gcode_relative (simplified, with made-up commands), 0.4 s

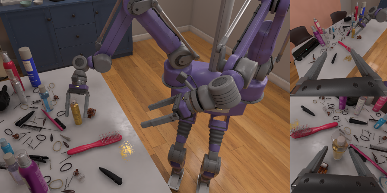R 336 -547 58, 70 18 -69, 26 -97 1, 73. L 453 -157 277, 10 -85 -52, -99 -8 -7, 80. Camera 951 10 767, -74 -27 -62, -34 94 0

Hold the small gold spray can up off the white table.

T1 G91 G1 X0.5 Y0.8 Z-2.0 A0.1 B-0.1 C0.0 S4.4
